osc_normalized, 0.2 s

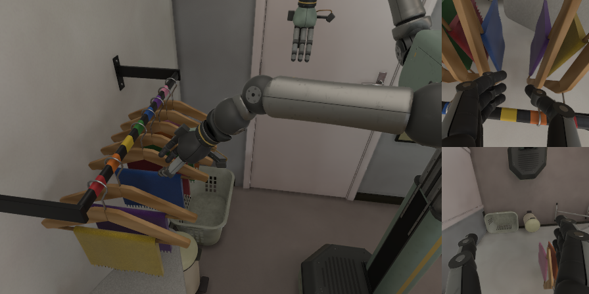R 476 -204 1390, 0 0 -100, 0 100 0, 126, tips 0 -75 145, 23 74 147, 0 74 147, -23 74 147. L 813 353 1262, 70 -5 -71, 3 100 -4, 31, tips 0 26 145, 23 -23 146, 0 -23 146, -23 -24 147. Base. Camera 591 865 1729, 13 -79 -60, -99 -16 0

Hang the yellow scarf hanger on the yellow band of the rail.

[0.000, 0.000, 0.000, 0.000, 0.000, 0.000, -1.00, 0.000, 0.000, 0.000, 0.000, 0.000, 0.000, 0.000, 0.000, 0.000, 0.000, 0.000, 0.000, 0.002, 0.273, 0.004, 0.000, 0.000, 0.000, 0.51, 0.000, 0.000, 0.000, 0.000, 0.000, 0.000, 0.000, 0.000, 0.000, 0.000, 0.000, 0.000, 0.000, 0.000, 0.000]
